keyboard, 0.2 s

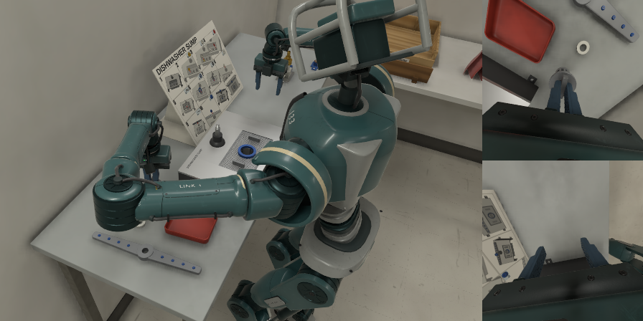R 144 782 1198, 0 100 0, 92 0 -39, 68. L -203 810 742, 0 100 0, -100 0 -1, 9. Base. Camera 913, 4 69 72, 100 -6 0

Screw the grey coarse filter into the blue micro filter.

L> d9 r33 w6 x9
